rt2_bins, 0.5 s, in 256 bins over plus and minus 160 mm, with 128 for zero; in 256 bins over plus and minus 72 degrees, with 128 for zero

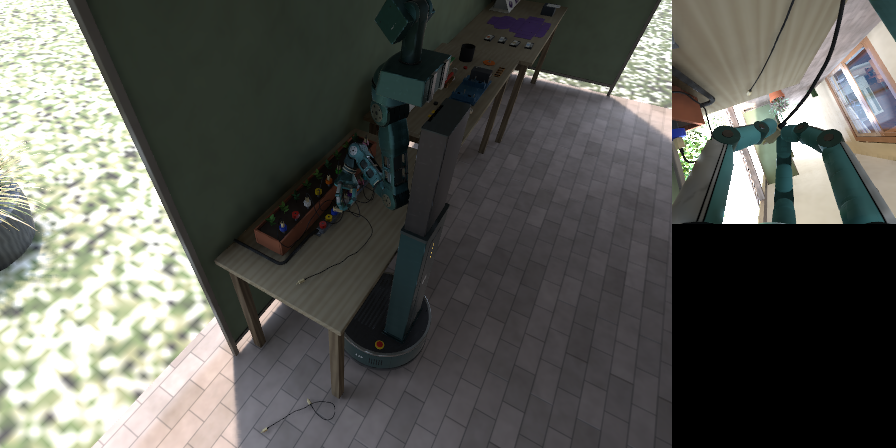R 204 97 1019, -34 80 -50, -67 18 72, 4, tips 0 -19 153, 4 2 148, -7 4 149. Base. Camera -396 1081 2154, 37 -57 -73, -85 -53 -1

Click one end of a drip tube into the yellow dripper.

0 102 55 96 94 142 85 191 128 128 128 128 128 128 128 128 128 128 128 128
